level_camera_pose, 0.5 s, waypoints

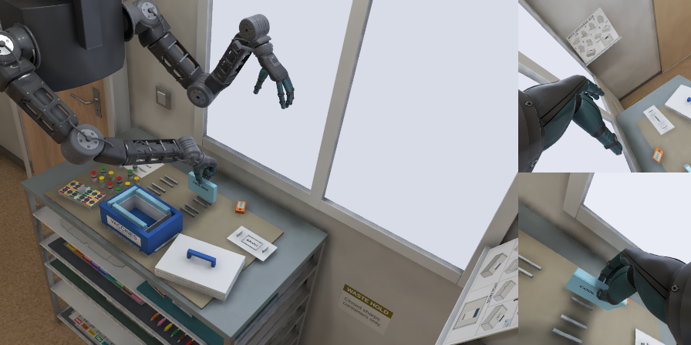R -91 1141 1431, 0 100 0, 60 0 80, 13, tips 15 33 124, 24 60 125, 7 61 125, -10 40 60. L 115 745 1380, 0 100 0, -77 0 63, 96, tips 15 12 123, 21 -106 124, 4 -106 125, -13 -107 122. Base. Camera 1270, 6 60 79, 99 -11 0
R477785608500600500560500580013t500500500i500500500m500500500r500500500 L529686595500600500423500563096t500500500i500500500m500500500r500500500 B500500500

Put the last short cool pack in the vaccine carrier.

R470770595499600500585501553001t502518494i498492497m499490496r500501497
